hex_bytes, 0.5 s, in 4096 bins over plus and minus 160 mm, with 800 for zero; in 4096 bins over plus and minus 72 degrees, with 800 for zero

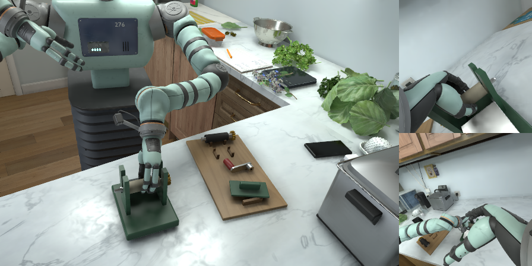R -259 285 674, 69 57 43, 49 7 -87, 81, tips 13 -10 103, 18 89 104, 3 90 105. L -83 536 527, -17 95 -26, -40 18 90, 25, tips 13 -19 104, 18 -58 105, 3 -57 105. Base. Camera 621, 6 58 82, 100 -10 0

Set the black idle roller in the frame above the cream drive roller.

7FE8047FF8008008000008008008008008008008008008008787AF6218008008007537FF86F8018027887FF7FF77E7FF800800800
